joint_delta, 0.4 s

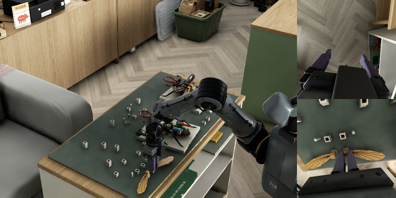R joints 142 1 123 121 38 31 37, 337 -502 887, 1 4 -100, -91 -40 -2, 13. L joints 23 -10 -37 90 13 -115 26, 462 -37 707, 0 0 -100, 0 -100 0, 94. Torso joints 246. Base. Camera 1135 634 2110, -47 -70 -54, -84 55 2

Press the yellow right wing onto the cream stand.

R521486487498508530505487 B500500500
